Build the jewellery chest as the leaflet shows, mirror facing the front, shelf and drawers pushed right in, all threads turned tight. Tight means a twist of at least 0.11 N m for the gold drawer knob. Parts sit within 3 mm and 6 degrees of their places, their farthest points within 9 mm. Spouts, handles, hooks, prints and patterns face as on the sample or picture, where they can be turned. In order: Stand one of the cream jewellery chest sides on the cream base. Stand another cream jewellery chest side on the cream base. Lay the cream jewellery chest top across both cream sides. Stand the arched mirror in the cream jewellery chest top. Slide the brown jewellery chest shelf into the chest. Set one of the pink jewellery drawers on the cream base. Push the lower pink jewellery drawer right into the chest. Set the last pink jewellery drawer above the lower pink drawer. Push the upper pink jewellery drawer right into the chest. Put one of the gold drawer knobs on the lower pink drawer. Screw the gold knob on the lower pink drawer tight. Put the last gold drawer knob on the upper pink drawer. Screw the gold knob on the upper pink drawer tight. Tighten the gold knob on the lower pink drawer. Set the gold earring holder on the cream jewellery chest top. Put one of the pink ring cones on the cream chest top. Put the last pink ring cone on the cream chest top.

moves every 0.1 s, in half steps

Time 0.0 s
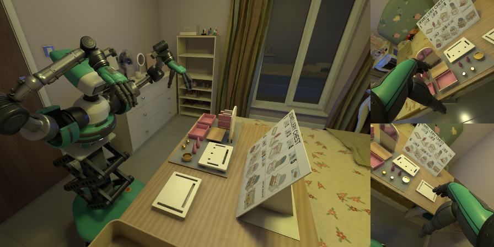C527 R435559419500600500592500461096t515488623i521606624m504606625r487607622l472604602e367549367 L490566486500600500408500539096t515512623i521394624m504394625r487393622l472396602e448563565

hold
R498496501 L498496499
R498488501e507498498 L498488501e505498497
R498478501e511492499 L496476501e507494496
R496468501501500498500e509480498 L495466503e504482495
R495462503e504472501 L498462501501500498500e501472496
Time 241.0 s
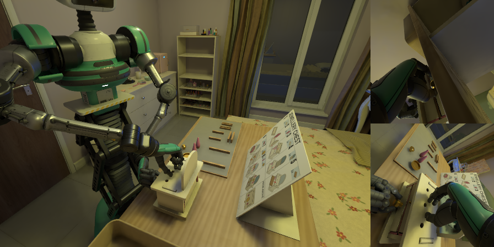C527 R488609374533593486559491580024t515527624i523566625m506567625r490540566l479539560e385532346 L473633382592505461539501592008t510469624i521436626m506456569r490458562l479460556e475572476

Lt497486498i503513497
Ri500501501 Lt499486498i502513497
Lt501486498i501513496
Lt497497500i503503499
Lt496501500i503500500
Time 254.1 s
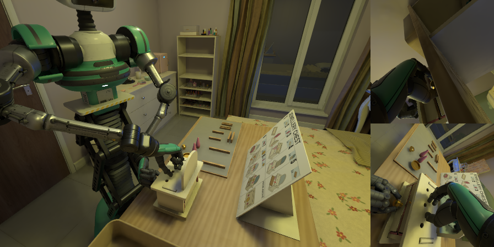C527 R488609374533593486559491580024t515527624i524566625m506567625r490540566l479539560e386532347 L473633382592505461539501592010t515471624i515435625m506456569r490458562l479460556e475572476

Lt498489498
Lt497489497i503511497
Lt497488497i504512496
Lt497487497i505512496
Lt497487498i505513497
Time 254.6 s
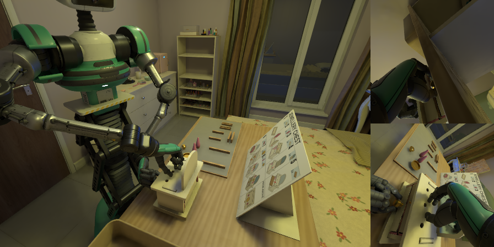C527 R488609374533593486559491580024t515527624i524566625m506567625r490540566l479539560e385532347 L473633382592505461539501592009t511470624i519436626m506456569r490458562l479460556e475572476

Lt498486498i503513497
Rt504497502 Lt499486498i501513497
Li499513496
Lt496498500i502503500
Rt505497501 Lt495501500i504500500
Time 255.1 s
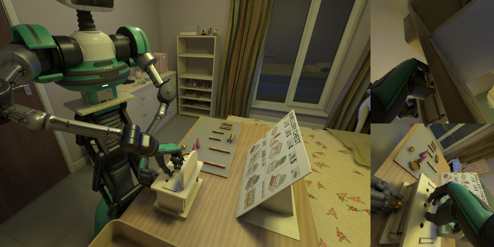C527 R488608374533593486559491580024t514528625i524566625m506567625r490540566l479539560e385532346 L473633382592505461539501592003t503466625i527440626m506456569r490458562l479460556e475572476

Lt495502500i504498500
Lt500503500i501495500
Lt507506500i495492500
Lt513507499i490490500
Lt513506499i487494500
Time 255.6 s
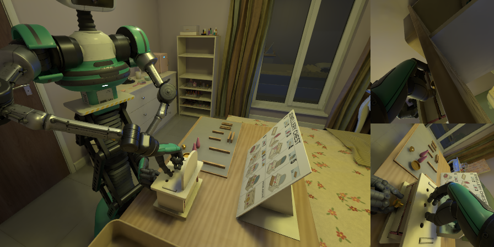C527 R488608374533593486559491580024t514528625i524566625m506567625r490540566l479539560e386532346 L473633382592505461539501592012t507471625i524434625m506456569r490458562l479460556e475572476

Rt504496500 Lt509501499i491500499
Lt504494499i496507499
Lt502488498i501512498
Lt499488498i502513498
Ri499501500 Lt498489498
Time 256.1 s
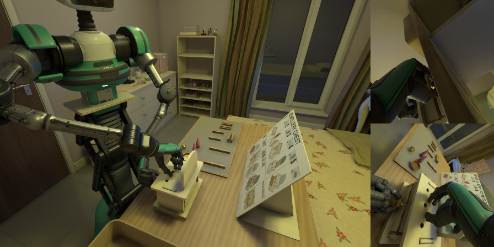C527 R488609374533593486559491580024t514527624i524566625m506567625r490540566l479539560e385533347 L473633382592505461539501592010t515470624i516435625m506456569r490458562l479460556e475572476

Li503511497
Lt497489498
Lt496488498i504512497
Lt495487498i504512497
Ri501500500 Lt495486497i504513497
R498516499 Lt496485497i503514496
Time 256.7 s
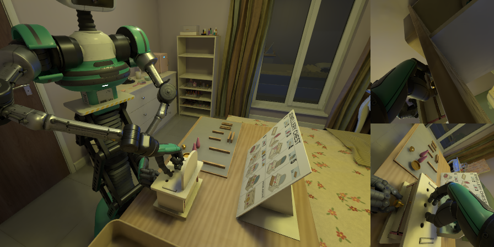C527 R488609374533593486559491580024t514527624i523567625m506567625r490540566l479539560e385533347 L473633382592505461539501592007t509468625i522437626m506456569r490458562l479460556e475572477

Li502513497
L503500497t501490499i500509498
Rt505497502 Lt499494499i501504499
Lt494499499i503497500
Rt505498502 Lt492501499i505494501
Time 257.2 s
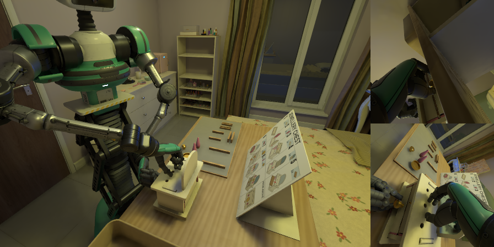C527 R488608374533593486559491580024t514527625i524566625m506567625r490540566l479539560e386532347 L474633383592505461539501592001t505466625i527444624m506456569r490458562l479460556e475572477

Lt495503499i502492501
Rt505497501 Lt504506500i497490501
Lt512508500i490491500
Lt514506500i487493500
Lt498499500i501501500
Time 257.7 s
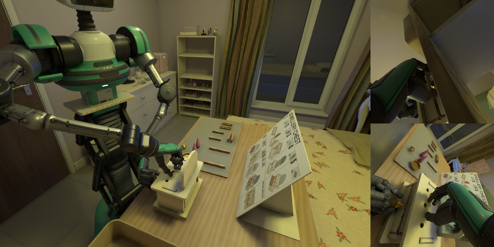C527 R488608374533593486559491580024t514528625i524566625m506567625r490540566l479539560e386532346 L474633382592505461539501592015t510473625i520432625m506456569r490458562l479460556e475572476

Rt505497500 Lt501501500i498500500m500501503r500500502l500500501
Lt504502500i497499500m500501505l500500502
Rt505496500 Lt507501500i494499500
Lt504506500i496495500r500501502l500500502
hold
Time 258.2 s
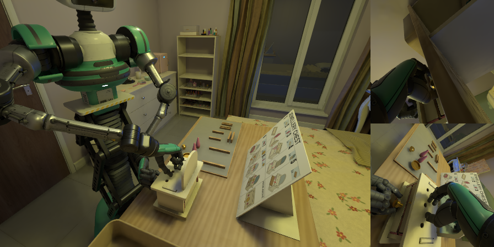C527 R488609374533593486559491580024t514527624i524566625m506567625r490540566l479539560e386533347 L474633382592505461539501592016t514474625i516431625m506457574r490458564l478460558e475572476

Rt503498501m500499500 Ll500501501
Rt502504500i499499500m500497499r500500499l500500499 Lr500501501
Rt502509498i499497499m500495498r500500497l500500497
Rt502510498i499495499m500495498l501500497 Ll501500501
Rm500498499r500500497 L500500500
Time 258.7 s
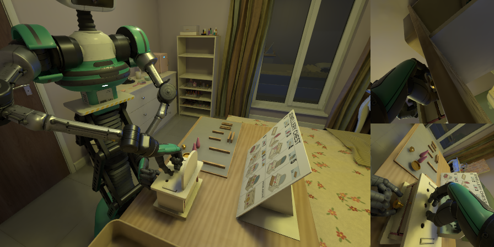C527 R488609374533594487559490580015t515534622i523565624m506562623r490540563l479539557e385533347 L474633382592505461539501592023t515479625i515427625m506457574r490460566l478461559e475572476

Rt501502500i500497500r500500497l501501498 L495500503
R497516495t500491502i501503501m500505502r500500502l500500502 L486500505
Ri501504502r499501503l500499503 L475502508
Rt499490503i501505502 L472498513501498502500
R497518495t500490503i501505502r500500502 L475496522500496508500
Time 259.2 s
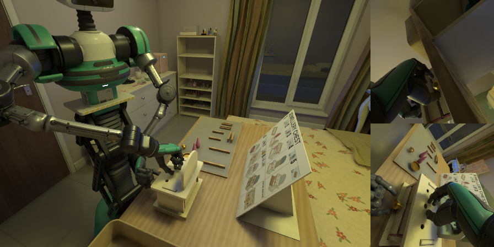C527 R489609374533593488559490580016t515533623i523564625m506566625r490541564l479539559e385533347 L470633384592506461539501592023t515479625i515427625m506457574r490460566l479461560e474573477

Rt500490502 L486490529499492518500
Rt500489502i502505501 L496484538501488527500
Rt501488502i502506501 L505478541502486532500
Rt501488502 L509476544501486535500
Rt501487502i501507502 L511476544500484537500e533484544
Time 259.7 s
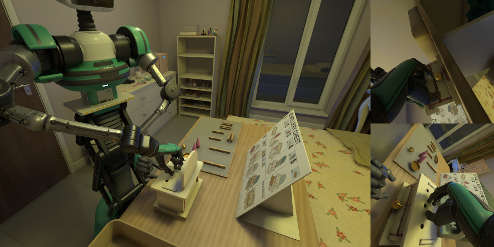C527 R489609374533593487559490580019t515532623i524564625m506566625r490541566l479539559e385533347 L468629394591528470529509595023t515479625i515427625m506457574r490460566l479461560e480572487

Rt501486502i501507502 L513476545500484537500
L513476543501484535500
Rt502488502 L513476545501484535500
R497518497t502488502i501507501 L513476545500484537500
Ri501508501 L515476545500484537500
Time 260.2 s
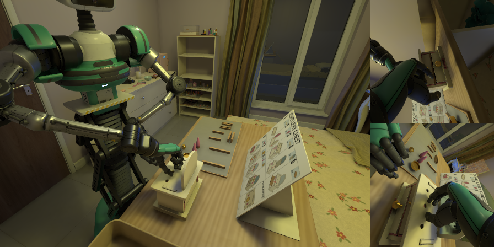C527 R489609374533593487559490580024t514527624i524566625m506566625r490541566l479539559e385533347 L470623407580557482511515598023t515479625i515427625m506457574r490460566l479461560e487568500

Rt503489502i501507501 L515478545500484537500
Rt503489502 L515480545500484537500e524472550
Ri501503501 L519482543502484538500
Rt504489502i500502501 L526486542502484538500
Rt504490502i500501500 L530492541500484537500
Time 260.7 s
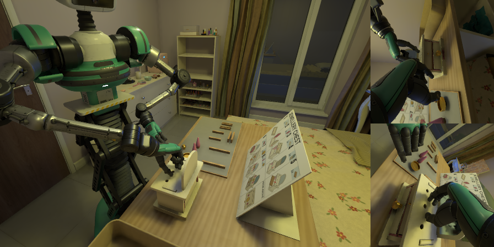C527 R489609374533593487559490580026t514527624i524570626m506566625r490541566l479539559e386533347 L473619419559581492493515599023t515479625i515427625m506457574r490460566l479461560e492560514

Ri501500500 L532498542500484537500
Rt505490502i500499500 L535500541500484537500
L536498541500484537500
Ri500498500 L536498541500486537500
Ri500497499 L536500541502486538500
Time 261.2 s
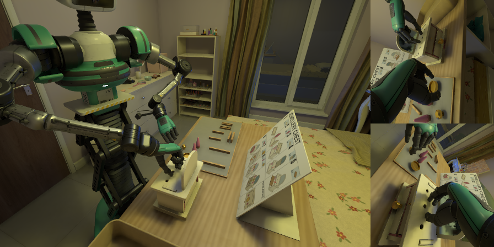C527 R489608374533593487559491580026t514527625i524570626m506566625r490541566l479539559e386533347 L480619431530595498475510596023t515479625i515427625m506457574r490460566l479461560e495549530

L538504542503486536500
R495518495t506491501i499497499 L540506542501486535500
Ri499499500 L546514544500488531500
L552520543500490523500
L549524540501494513500
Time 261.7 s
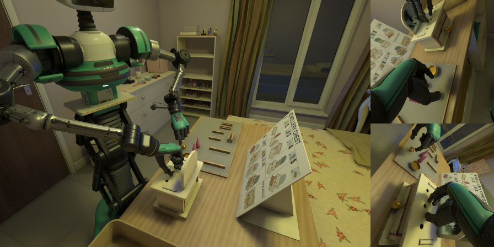C527 R489609374533593486559491580024t514527624i523566625m506566625r490541566l479539559e386533347 L490622442502600500463501593023t515479625i515427625m506457574r490460566l479461560e493537541

L539520531
Rt506490502 L524514519
Rt507490502 L511506507
hold
hold
Rt507490501
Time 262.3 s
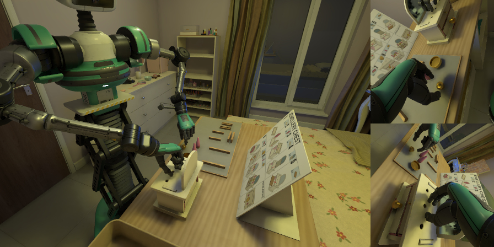C527 R489609374533593486559491580024t515527624i523566625m506566625r490541566l479539559e386533346 L495625447500600500462500593023t515479625i515427625m506457574r490460566l479461560e492535544

hold
hold
L501502496
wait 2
Rt507491502 L502502499
Ri501500500 L503512497e504502493
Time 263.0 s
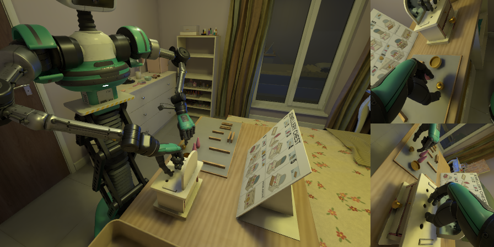C527 R489609374533593486559491580024t515527624i523566625m506566625r490541566l479539559e386533347 L495625447500600500462500593023t515479625i515427625m506457574r490460566l479461560e492535544

Rt508491502 L501524496499500502500e505506489
L501536496
L502540499
Ri499500500 L501530498
L501516498
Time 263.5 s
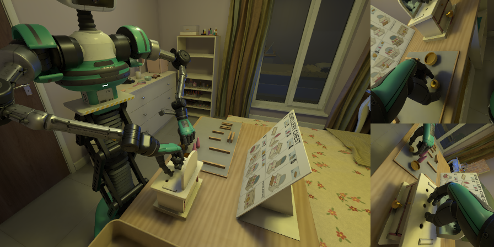C527 R489608374533593486559491580024t515527624i524566625m506566625r490541566l479539559e386533347 L496633447499600500462500593023t515479625i515427625m506457574r490460566l479461560e493539541

L501506498
hold
hold
Lt500496500i500503500
Lt500494500i500505500
Lt500494500i500505500
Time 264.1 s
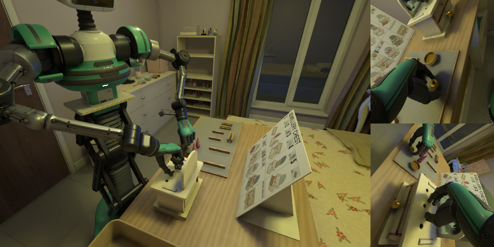C527 R489608374533593486559491580024t515527624i523566625m506566625r490541566l479539559e386533347 L495634447499600500462500593017t515475625i515430625m506457574r490460566l479461560e493539541

Lt500495500i500505500
Lt500495500i500505500
Lt500495500i500505500
Lt500500499i500503500
Lt500496499i500505499r500500499l500500499
Lt501491497i501509497m500500497r500500497l500500497
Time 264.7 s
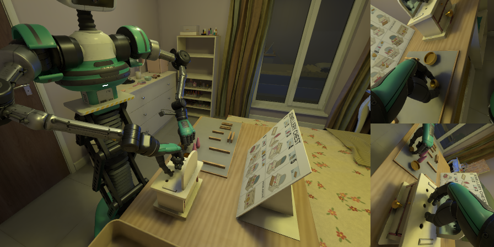C527 R489608374533593486559491580024t515527624i523566625m506566625r490541566l479539559e386533347 L495634447499600500462500593011t515472625i515434626m506457574r490460566l479461560e493539541

Lt501487497i502511497
Li502510497m500500497r500500497l501500497
Rt507490502 Li502511497m500500497r500500497
Lm500500497r500500497l501500498
Li501511497m500500497r500500497l500500498
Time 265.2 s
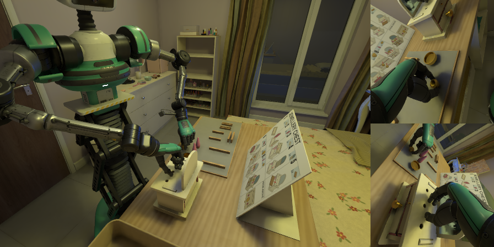C527 R489608374533593486559491580024t515527625i523566625m506566625r490541566l479539559e386533347 L495634447499600500462500593009t515470624i516435625m506456569r491460561l479461555e493539541

hold
Lm500500497r500500497l500500498
R495518496t507491501 L501496498
L501490498m500500497r499499498l500499498
L497474497
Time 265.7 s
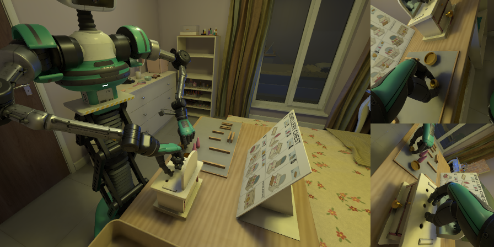C527 R489608374533593486559491580024t515527624i523566625m506566625r490541566l479539559e386533347 L495633447499600500462500593009t515470624i515436625m507456565r491460558l479460553e493539541

L488460497499502496500
L477452492499506487500m500499498r500498499l500499499
L465454484499510479500
L457464476502512471500
L453472468501514465500
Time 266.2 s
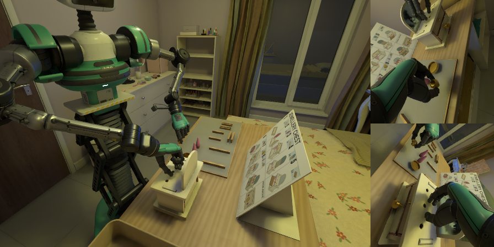C527 R489609374533593486559491580024t515527624i523566625m506566625r490541566l479539559e386533347 L490623445510599499467504594010t515470624i515436625m507455562r490458556l478459551e492537542

L452476462502516463500
L452478462500516463500
L453480460499516465500e504546454
Rt507491502 L453486458499516465500
Rt507492502 L459492453500516463500
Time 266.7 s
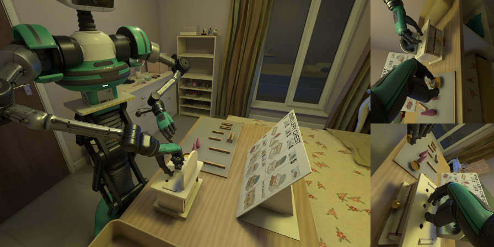C527 R489609374533593486559491580024t515527624i523566625m506566625r490541566l479539559e386533347 L479617436541591495483513598010t515470624i515436625m507455562r490458556l478459551e493549533

L461500452500514463500
L462502448500514463500
Rt506492501 L462504448500516463500
L462504448502516463500e486544432
L467504447502516463500
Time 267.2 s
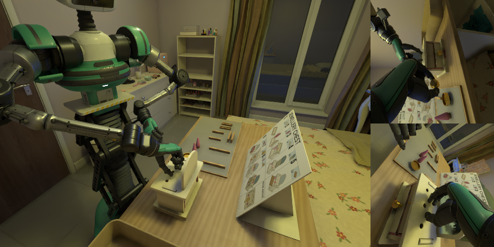C527 R489609374533593486559491580023t515528624i523566625m506566625r490541566l479539559e386533347 L469616422569571487502515599010t515470624i515436625m507455562r490458556l478459551e489563516

L474506445499516465500
L478508444499516465500
L485508442499516465500
Rt505491502 L487508441500516463500
L492510440500516463500e487510441
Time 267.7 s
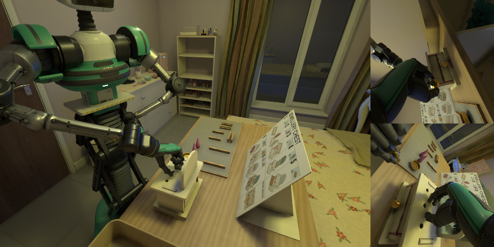C527 R489609374533593486559491580023t515528624i523566625m506566625r490541566l479539559e386533347 L465617407586545476520512597010t515470624i515436625m507455562r490458556l478459551e484570501

Rt505492502 L492510440501516465500
L494508440501516465500
L493508442501516467500
L501508444500514471500
L512506449500512477500
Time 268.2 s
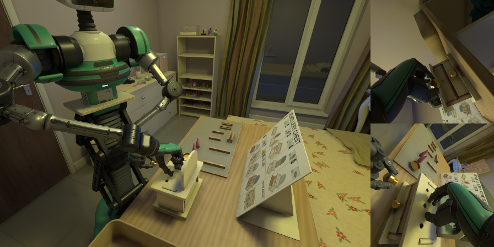C527 R489609374533593486559491580023t515528624i523566625m506566625r490541566l479539559e386533347 L463618392592517465535503594010t515470624i515436625m507455562r490458556l478459551e480572488

L522504456500508485500
L527504464
L524504471
L518502480500500500500e504492486
Rt505491502
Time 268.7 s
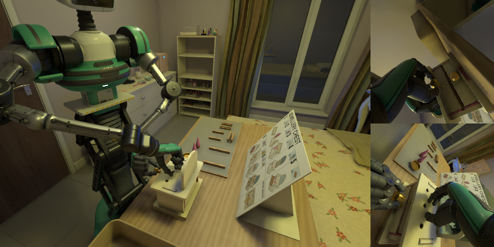C527 R489609374533593486559491580023t515528624i523566625m506566625r490541566l479539559e386533347 L468618384592510462538501592010t515470624i515436625m507455562r490458556l478459551e480571483

L505500497
hold
hold
Rt504491501 L505504497
L507508496499502498500
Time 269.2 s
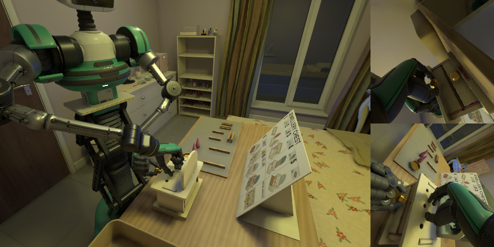C527 R489608374533593486559491580023t515528625i523566625m506566625r490541566l479539559e386533347 L469618384592510462538501592010t515470624i515436625m507455562r490458556l478459551e480570482

L512512495497502495500
L516512494497502495500
L516512494497500495500
Ri501500500 L512508495499500496500
L505506497
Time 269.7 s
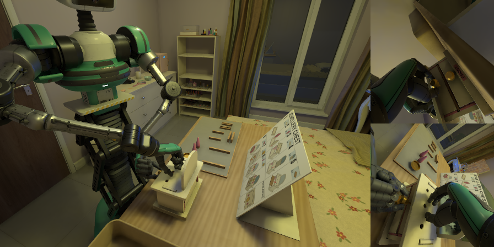C527 R489609374533593486559491580024t514527624i523566625m506566625r490541566l479539559e386533347 L472621383592506461539501592010t515470624i515436625m507455562r490458556l478459551e480571482

Rt505492502i501501500
hold
Ri500501500
hold
L503500497
L505500497
L507500496
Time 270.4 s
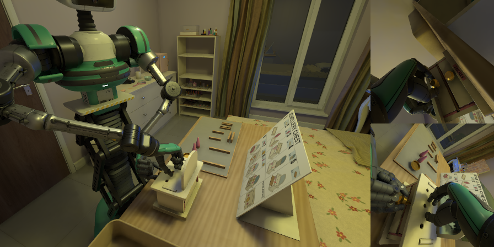C527 R489609374533593486559491580024t514528624i524567625m506566625r490541566l479539559e386533347 L472621382592505461539501592010t515470624i515436625m507455562r490458556l478459551e480570481

hold
L505500495
L505500495
L507500496
hold
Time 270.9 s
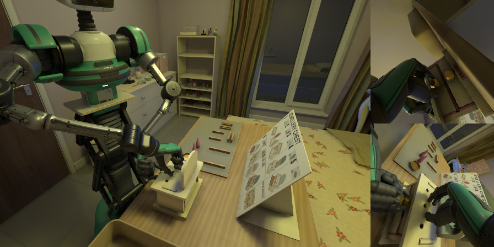C527 R489609374533593486559491580024t514528624i524567625m506566625r490541566l479539559e386533347 L474621382592505461539501592010t515470624i515436625m507455562r490458556l478459551e480570481

L505500497
L505500495
L507500496
hold
L507500496
L501500498
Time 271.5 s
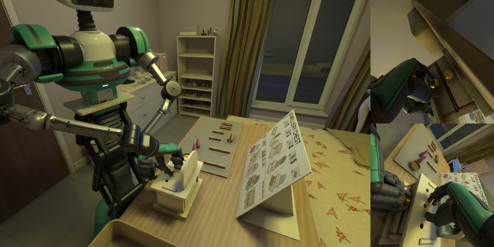C527 R489609374533593486559491580024t514528624i524567625m506566625r490541566l479539559e386533347 L475621381592505460540501592010t515470624i515436625m507455562r490458556l478459551e480570481

L501500498
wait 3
Rt504491501
Lt501493498i501507498m500500501r500500501l500500501
Lt500502500i500497500m500500502r500501502
Lt500505500i500495500m500500503r500501502l500501502
Lr500500502
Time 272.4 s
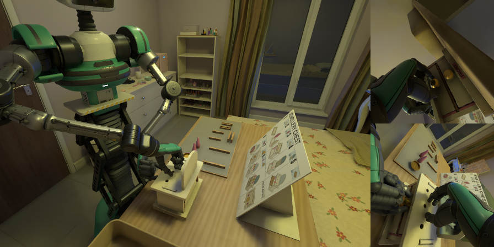C527 R489609374533593486559491580024t514527624i524566625m506566625r490541566l479539559e386533347 L474621381592505461539501592012t515472624i515434625m507455564r490459558l478459552e480570481

Rt505492501i499500500 Lm500500502r500500502l501501502
Lm500501502r500500502
Rt505493502
Lt500496500i500504500m500500502r500500501l500500501
R497518497i501499500 Lt501491499i501509499r500500501l500500501
Ri501500500 Lt501487498i502513498
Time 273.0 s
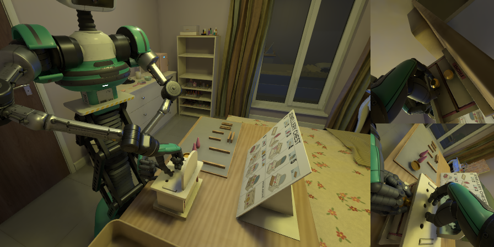C527 R489609374533593486559491580023t514528624i523566625m506566625r490541566l479539559e386533347 L474621381592505461539501592011t515472624i515434625m507456568r490459561l478460555e480570481

Lt498489498i502512498r500500501
R497518497
Lt497490498i502511497m500500501l500500501
Lt497489497i504511496r500500501
Lt496488497i504511496
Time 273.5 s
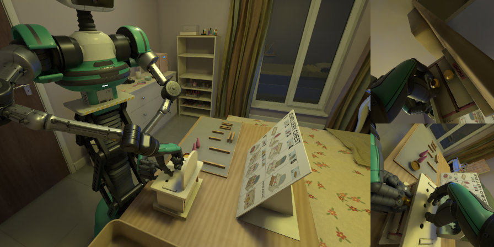C527 R489609374533593486559491580023t514528624i524566625m506566625r490541566l479539559e386533347 L474621381592505461539501592009t512470625i518436626m507456569r490459562l478460556e480570481

Lt497487498i505512497
Lt498486498
Lt499486498i502513497
Ri500500501 Li500513497
Lt496498500i503503500
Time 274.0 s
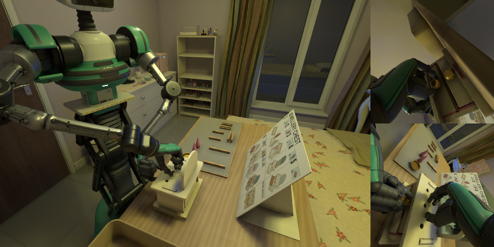C527 R489609374533593486559491580023t514528624i524566625m506566625r490541566l479539559e386533347 L474621381592505461539501592003t505465625i526439626m507456569r490459562l478460556e480570481

Lt495500500i504501500
Lt493502499i504499499l501500500
Lt496504499i501497499
Ri500502500 Lt501507499i495494499
Lt507509500i489493500
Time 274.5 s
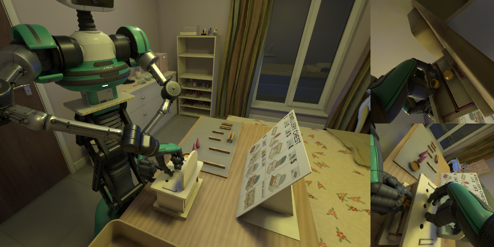C527 R489609374533593487559491580023t514527624i524565626m506566625r490541566l479539559e386533347 L474621381592505461539501592005t504466624i529436625m507456569r490459563l479460556e480570481

Rt505493502 Lt511509500i487495500
Lt509503500i490499500
Lt505495499i495506499
Rt505493501 Lt502489498i499511498
R497518497i500499500 Lt501487498i501512498
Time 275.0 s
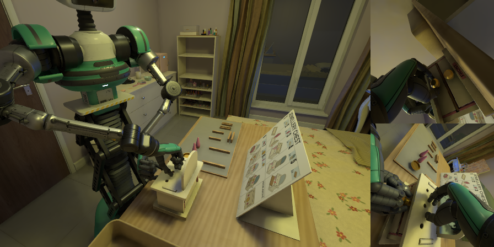C527 R489609374533593486559491580023t514528625i524567626m506566625r490541566l479539559e386533347 L474621381592505461539501592010t515471624i515435625m507456569r490459563l479460556e480570481

Lt499489498i502511498
Lt498490498i503510498
Rt505493501 Lt497489497i504511497
L502502499t497488497i504511497
Lt497488498i504512497
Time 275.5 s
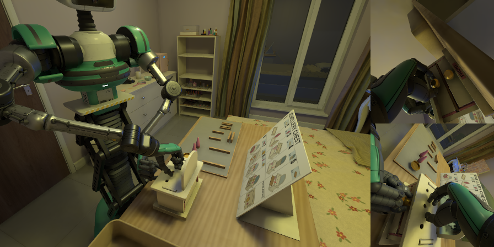C527 R489609374533593487559491580024t514527624i524566626m506566625r490541566l479539559e386533347 L474621381592505461539501592008t510469624i519436626m507456569r490459563l479460556e480570481

Ri500500499 Lt498487498i504512497
Lt499487498i503513497
Lt500487498i501513496
Rt505493502 Li499513496
Ri500500501 Lt496500500i503502499
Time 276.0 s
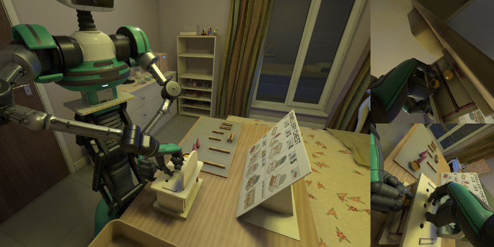C527 R489609374533593486559491580023t514528624i524566625m506566625r490541566l479539559e386533347 L474621382592505461539501592002t504464625i527439626m507456569r490459563l479460556e480570481

Lt494502500i504500500
Lt494503500i502499500
Lt499506500i497495500
Lt505509499i491493499
Lt510510499i487493499
